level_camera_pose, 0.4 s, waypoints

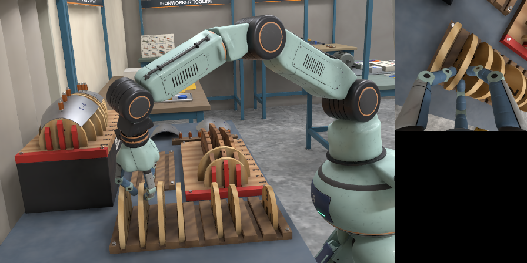R -151 400 900, -2 94 34, 100 0 7, 23, tips 0 -19 147, 17 10 146, -17 10 147. Base. Camera 517, -1 28 96, 100 5 0
R462600475498594534600500507023t500500500i500500500m500500500 B500500500

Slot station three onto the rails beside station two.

R462601475498594533600500507019m504497500
